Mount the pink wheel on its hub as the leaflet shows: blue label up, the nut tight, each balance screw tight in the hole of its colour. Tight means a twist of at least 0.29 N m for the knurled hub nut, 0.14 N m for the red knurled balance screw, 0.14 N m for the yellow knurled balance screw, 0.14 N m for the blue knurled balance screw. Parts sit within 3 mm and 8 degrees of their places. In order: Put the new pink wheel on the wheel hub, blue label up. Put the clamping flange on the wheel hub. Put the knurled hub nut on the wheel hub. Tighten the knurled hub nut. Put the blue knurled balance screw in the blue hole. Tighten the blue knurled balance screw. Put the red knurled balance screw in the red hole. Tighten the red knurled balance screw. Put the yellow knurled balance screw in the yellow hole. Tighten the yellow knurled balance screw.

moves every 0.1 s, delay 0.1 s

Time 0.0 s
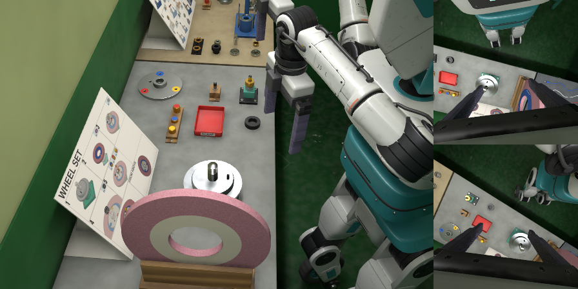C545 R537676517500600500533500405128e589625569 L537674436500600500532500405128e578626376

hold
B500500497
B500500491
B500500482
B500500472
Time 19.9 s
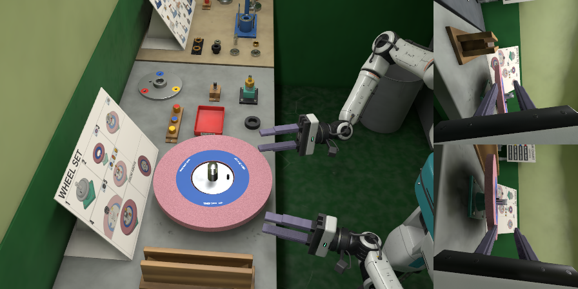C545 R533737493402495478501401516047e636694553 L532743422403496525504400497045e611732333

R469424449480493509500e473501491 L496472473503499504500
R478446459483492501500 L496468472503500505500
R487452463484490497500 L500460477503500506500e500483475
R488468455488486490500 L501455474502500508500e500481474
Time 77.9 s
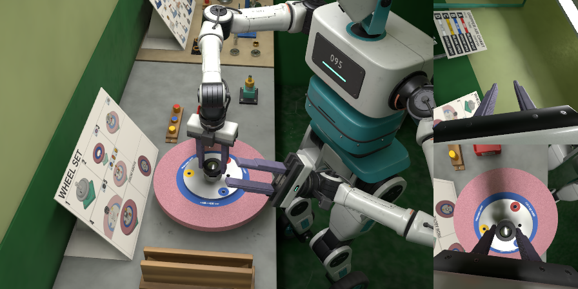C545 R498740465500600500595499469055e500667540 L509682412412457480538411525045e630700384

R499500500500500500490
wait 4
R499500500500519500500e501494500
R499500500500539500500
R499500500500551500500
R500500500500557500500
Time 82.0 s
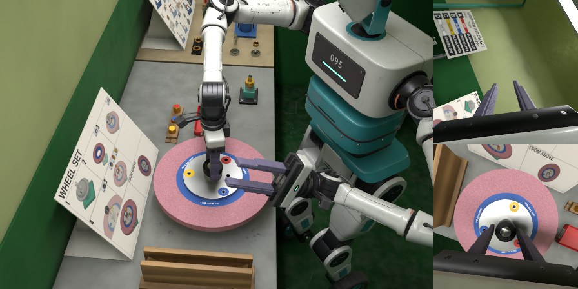C545 R498740465500600500473501596064e502656538 L509682412412457480538411525045e630700384

R501500500500443500500
R500500500500444500500
R499501500500444500500e499504501
R500500500500443500500
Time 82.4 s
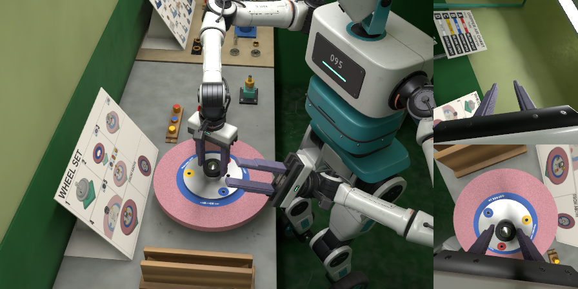C545 R498740465500600500410500543064e501659539 L509682412412457480538411525045e630700384

R500499500500443500500
R500500500500443500500
R500501500500444500500
R500501500500444500500
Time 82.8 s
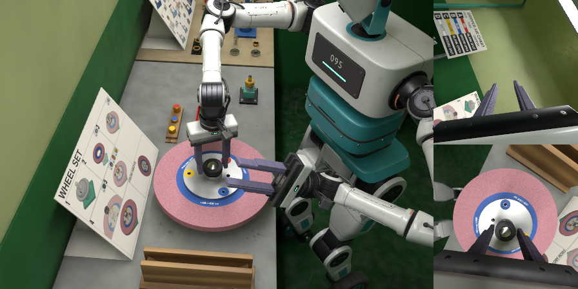C545 R498740465500600500405500469064e501661539 L509682412412457480538411525045e630700384

R500500500500443501500
R500500500500443501500
R500500500500443500500e500500500
R500500500500444500500
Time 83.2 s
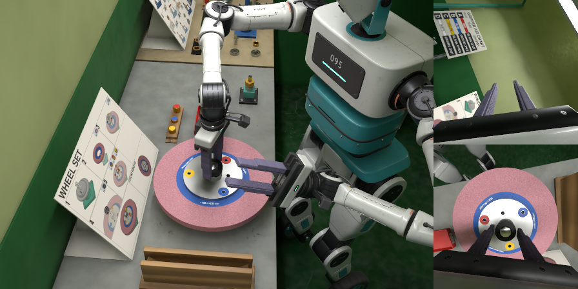C545 R498740465500600500471499404064e500664540 L509682412412457480538411525045e630700384

R500499500500444500500
R500500500500443500500
R500500500500443500500
R500500500500446501460
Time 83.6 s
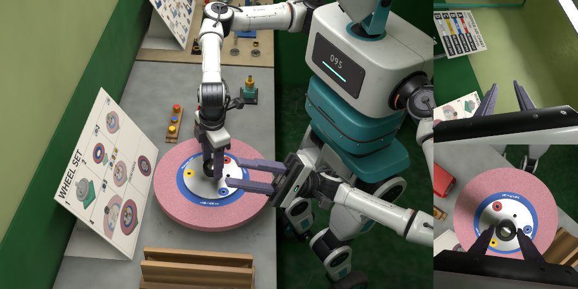C545 R498740465500600499553499415064e500665540 L509682412412457480538411525045e630700384

R500500500500457501460
R500500500500470500460
R500500500500484500500
R499500500500495500490
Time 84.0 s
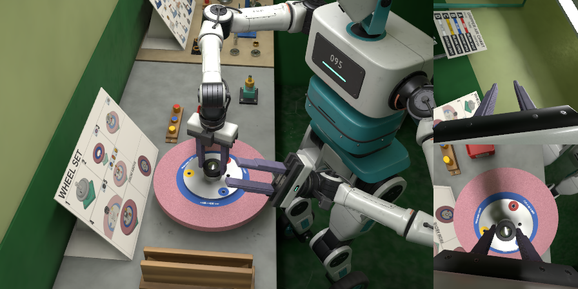C545 R498740465500600499593499464055e500667540 L509682412412457480538411525045e630700384

R499500500500499500490
R499500500500500500490
hold
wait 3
R499500500500519500500
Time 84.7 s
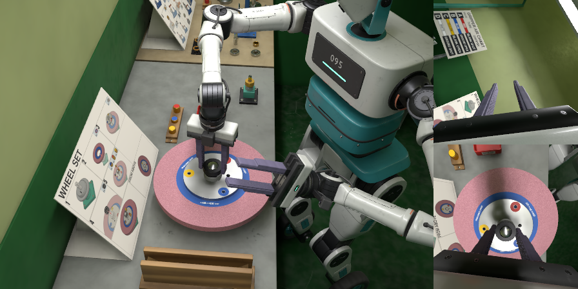C545 R498740465500600499595499469055e500667540 L509682412412457480538411525045e630700384

R499500500500539500500
R499500500500551500500e501493499
R499500500500557500500
R500500500500560499500
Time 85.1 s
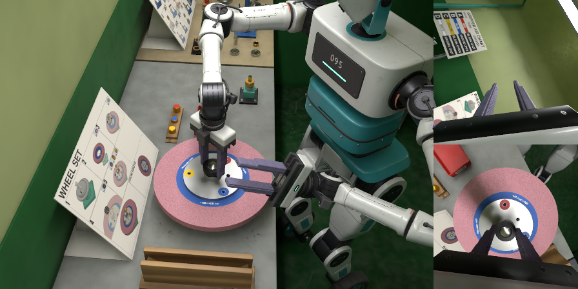C545 R498740465500600499563499422055e500665540 L509682412412457480538411525045e630700384

R500500500500561499500
R500500500500560499500
R500500500500559499500
R500500500500559499500
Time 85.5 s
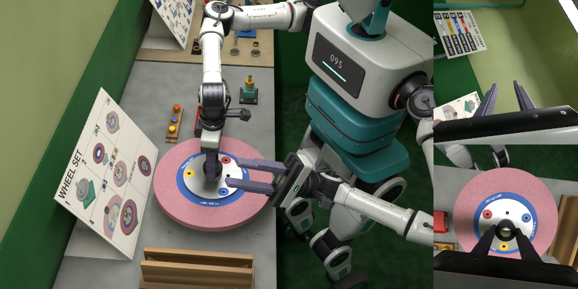C545 R498740465500600500478500403055e500664540 L509682412412457480538411525045e630700384

R500500500500560500500e501494500
R500500500500560500500
R500500499500559499500
R499500499500559499500e502493499
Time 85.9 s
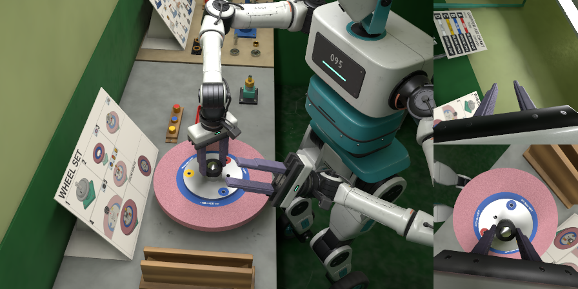C545 R498740465500600500410500457055e500662540 L509682412412457480538411525045e630700384

R499500499500560499500
R499500499499560499500
R499500499499559499500
R499500499499559499500
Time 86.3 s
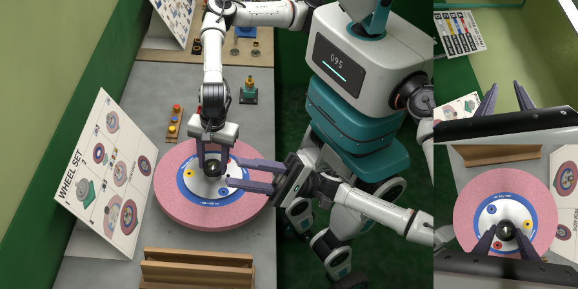C545 R498740465500600500406500533055e501659539 L509682412412457480538411525045e630700384

R499500499499560499500
R499500499499560499500e503490499
R499500499499560500500
R499500499499560500500
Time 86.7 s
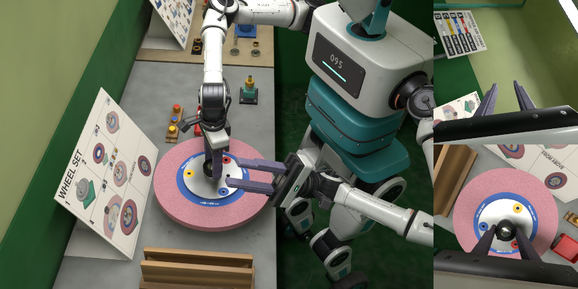C545 R498740465500600500478500597055e502656538 L509682412412457480538411525045e630700384

R499500500499559500500
R498500500499559500500
R499500500499559500500
R499500500499553500500
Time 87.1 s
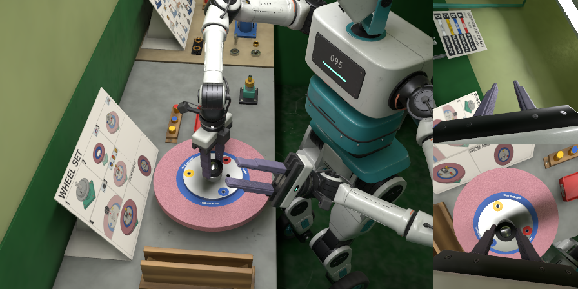C545 R498740465501600500562500579055e504653537 L509682412412457480538411525045e630700384

R499500500500542500510
R499500500500511501509
R499500500500479501500
R499500500500457500500
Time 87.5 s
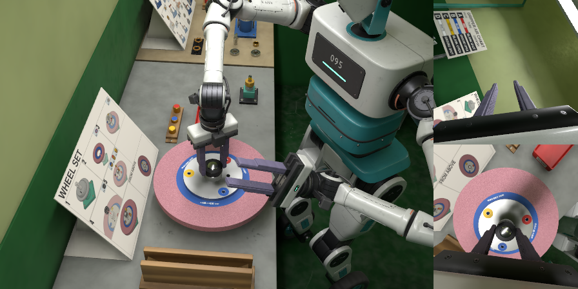C545 R498740465500600500586500550055e504650536 L509682412412457480538411525045e630700384

R499500500500447500500
R500500500500444501500
R500500500499443501500e497505504
R501500501500443500500
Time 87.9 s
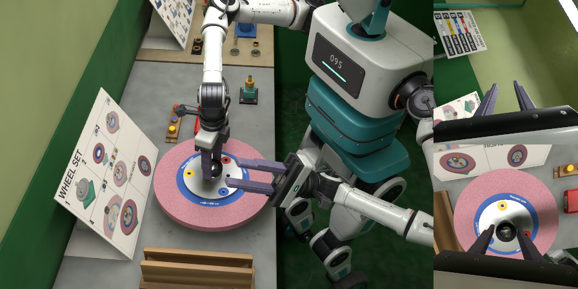C545 R498740465500600500526500597064e503654538 L509682412412457480538411525045e630700384

R500500500500443500500
R500501500500444500500
R500501500500444500500
R500500500500443501500
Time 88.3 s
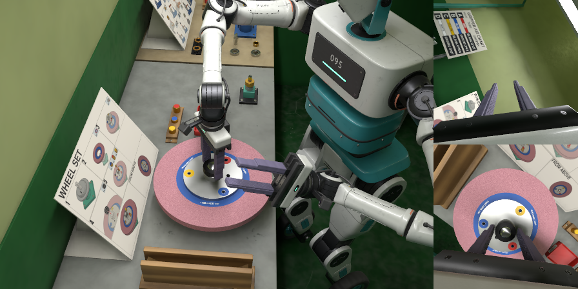C545 R498741465500600500444500583064e502657539 L509682412412457480538411525045e630700384

R500499500500443500500
R500500500500444500500
R500500500500444500500e499504501
R500500500500443500500
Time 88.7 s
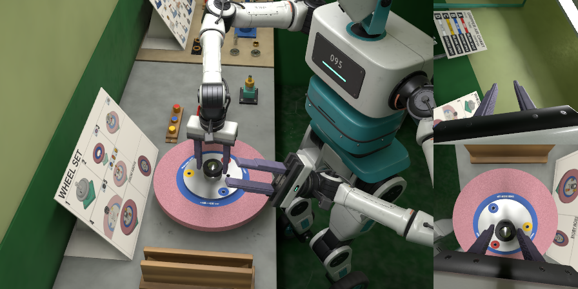C545 R498740465500600500401500512064e501660539 L509682412412457480538411525045e630700384

R500500500500443500500
R500501500500444500500
R500500500500443500500
R500500500500443500500e500501500
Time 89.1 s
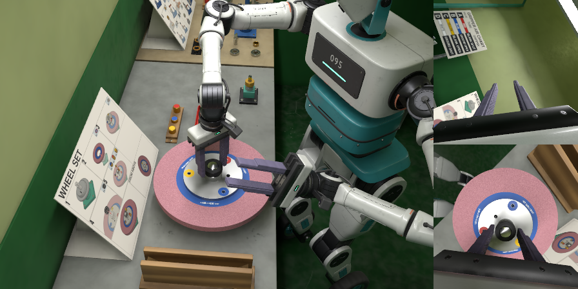C545 R498740465500600500426500433064e500663540 L509682412412457480538411525045e630700384

R500500500500444500500
R500500499500444500500
R500500500500443500500
R500500500500443501500
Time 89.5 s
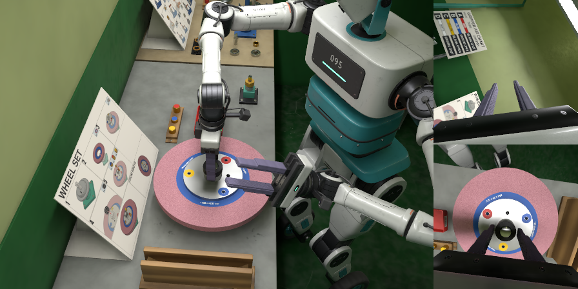C545 R498740465500600500491500400064e500664540 L509682412412457480538411525045e630700384

R500500500500443501500
R500500500500444500500
R500500500500446500460
R500500500500456500460
